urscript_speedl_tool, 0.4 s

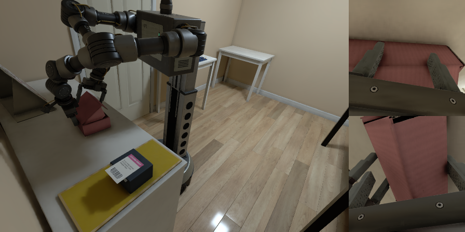R -413 497 829, -31 91 -29, 67 42 61, 110. L -469 549 736, -7 96 28, -65 -26 72, 70. Base. Camera 1407, 5 55 83, 100 -9 0

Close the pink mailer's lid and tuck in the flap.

speedl(in_tool([0.000, 0.000, -0.001, -0.01, 0.01, 0.02]), a=5) # right
rq_move(0) # right
speedl(in_tool([0.000, 0.000, 0.000, 0.00, 0.00, 0.00]), a=5) # left
rq_move(92) # left
set_base([0.000, 0.000, 0.000])
